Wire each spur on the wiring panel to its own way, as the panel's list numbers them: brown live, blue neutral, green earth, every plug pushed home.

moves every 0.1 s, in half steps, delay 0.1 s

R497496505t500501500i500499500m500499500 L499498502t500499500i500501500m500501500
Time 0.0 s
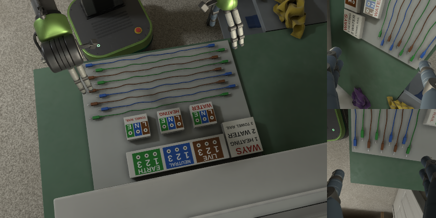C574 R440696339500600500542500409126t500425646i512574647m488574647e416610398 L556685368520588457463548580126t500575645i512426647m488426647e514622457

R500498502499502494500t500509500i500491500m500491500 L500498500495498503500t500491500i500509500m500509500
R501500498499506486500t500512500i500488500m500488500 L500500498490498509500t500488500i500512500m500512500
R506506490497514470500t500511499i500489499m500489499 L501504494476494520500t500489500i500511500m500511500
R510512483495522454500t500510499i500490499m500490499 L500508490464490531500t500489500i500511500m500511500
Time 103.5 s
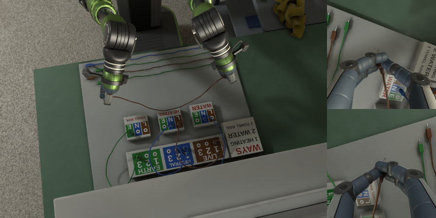C574 R462711320476595482500519598000t500493644i512498643m488511647e446705415 L564711341529596495546482413000t500507644i512502642m488488646e541704433

R560460439478530439500 L528460434450464540500t500476486i500513492m500529484
R561464437478530439500t500513494i500495497m500478489 L527464432450464540500t500480489i500510494m500527485
R563470436479528437500t500511496i500496498m500480490 L529468432450464540500t500477486i500512492m500530483
R563472434479528437500t500513494i500495497m500478489 L529470430450464542500t500474484i500515491m500532481
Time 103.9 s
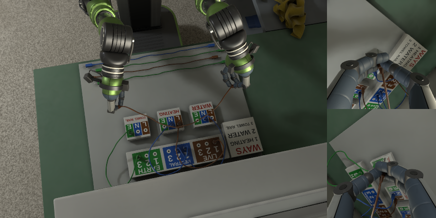C574 R472706310504596472524527593000t500493644i512498642m488511647e447702409 L568705329510596474567474431000t500506643i512503642m488488646e545703429

R565476436480526439500t500517491i500492495m500475486 L527474432450466542500t500471480i500517488m500535478
R570476437480526441500t500513494i500495497m500478489 L524478435452468540500t500472481
R582480444484520448500t500511495i500497498m500479489 L514484443459474534500t500474483i500515490m500534479
R596484453486514458500 L500492455467480526500t500479488i500511494m500530483
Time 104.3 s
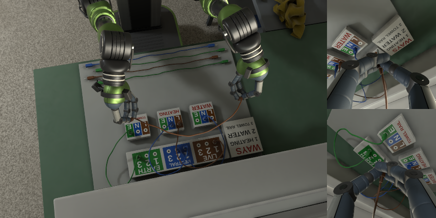C574 R483702299529587460546525586000t500493644i512498642m488511647e448701406 L572702318496587450584475451000t500506643i512505641m488488646e548702427

R617490463491504471500 L484502473477488518500t500484492i500507496m500526486
R633494473494498483500 L468512487486496509500t500490496i500503499m500522489
R645498481496492493500 L456520498491502504500t500491497i500502499m500521490
R653500485497488497500t500513494i500495497m500478488 L452524505494504501500t500490496
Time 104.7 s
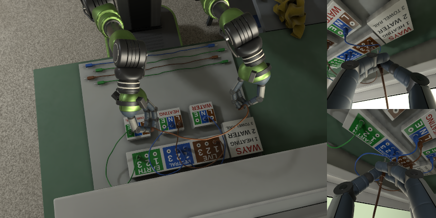C574 R502700293540580455552521583000t500493644i512499642m488511646e455697402 L570702313492579440589478460000t500507644i512503642m488489646e547703429

R655500487500486498500t500511495i500496498m500479489 L448526508496506501500
R655502487500486498500t500515493i500493496m500476487 L448526508498506500500t500488494m500520490
R649506488500488500500t500518490i500491494m500474485 L450528507500508500500
R637512489498488500500t500522488i500488493m500471483 L454530506
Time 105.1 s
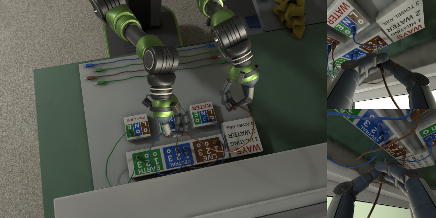C574 R526701290544579458546521586000t500493644i512498642m488511646e466690396 L562706313490578438588478458000t500508644i512503642m488489646e544704433

R611528491498490500500t500525485i500486492m500468481 L463538507500506498500
R581546494t500528482i500484490m500466478 L471546507
R547564497t500529481i500484489m500465477 L482552504
R523578501500498498500i500484489m500464476 L490556502
